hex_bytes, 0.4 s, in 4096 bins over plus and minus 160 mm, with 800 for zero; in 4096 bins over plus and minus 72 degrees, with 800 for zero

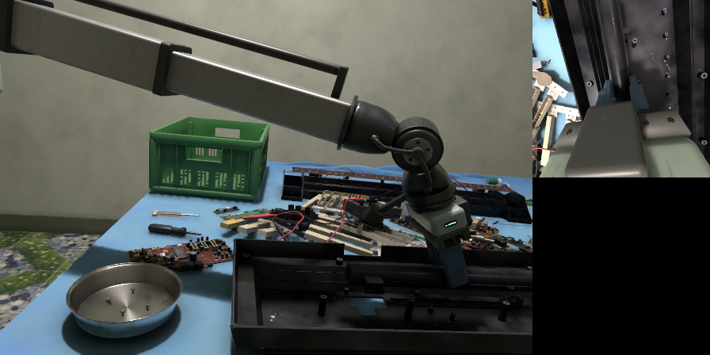R 313 278 554, 42 91 3, 7 0 -100, 30. Camera 342, 2 26 97, 100 -8 0

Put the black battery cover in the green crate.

9106FE46B8197F07C2FFA
